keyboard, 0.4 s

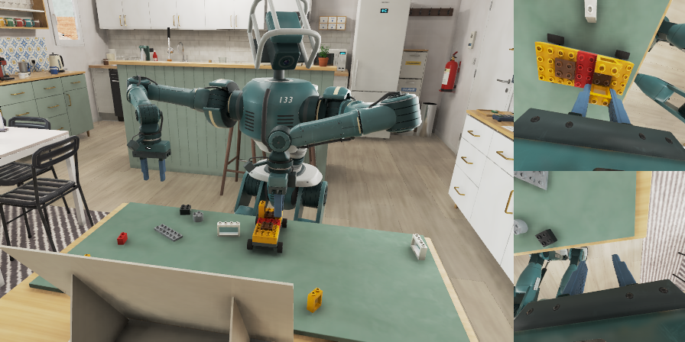R -335 438 1058, 0 100 0, -99 0 12, 46. L 68 458 873, 2 100 0, 18 -1 98, 31. Base. Camera 546, 0 36 93, 100 -1 0

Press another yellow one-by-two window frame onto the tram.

L> d1 f5 x11
